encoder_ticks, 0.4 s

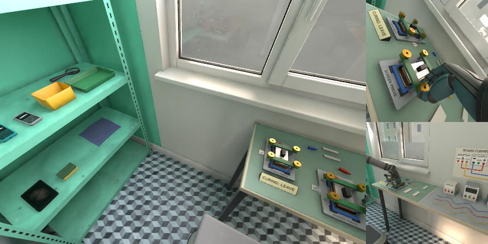R joints 81 26 33 96 27 54 -90, 396 -289 60, 0 0 -100, 92 39 0, 19, tips 12 22 104, 18 54 105, 3 54 105. Torso joints 441. Base. Head 26 45. Camera 11 193 593, 63 31 -71, 44 -90 0
2966,2341,2418,3144,2361,2667,1027,19,12,22,104,18,54,105,3,54,105,441,0,0,2048,2347,2566

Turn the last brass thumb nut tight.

2786,2137,2279,3379,2243,2283,1721,4,15,41,98,17,45,102,3,50,104,440,0,0,2048,2346,2565
